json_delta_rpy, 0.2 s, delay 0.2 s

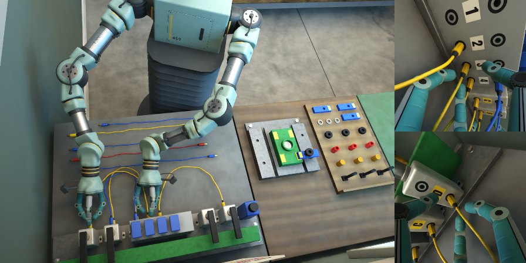R 805 -216 43, 87 16 -46, -42 -23 -88, 38, tips 0 -47 146, 15 9 146, -15 9 146. L 745 -23 42, 93 13 -36, 30 34 89, 38, tips 0 47 147, 15 -9 147, -14 -8 147. Base. Camera 926 43 1134, -44 6 -90, -15 98 13

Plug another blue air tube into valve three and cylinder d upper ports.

{"right": {"position": {"x": -17.1, "y": -5.6, "z": 20.0}, "rotation": {"roll": 1.7, "pitch": 5.4, "yaw": -4.0}}, "left": {"position": {"x": -22.7, "y": 5.9, "z": 21.3}, "rotation": {"roll": -0.8, "pitch": 6.4, "yaw": 3.2}, "grip": 0.27}}
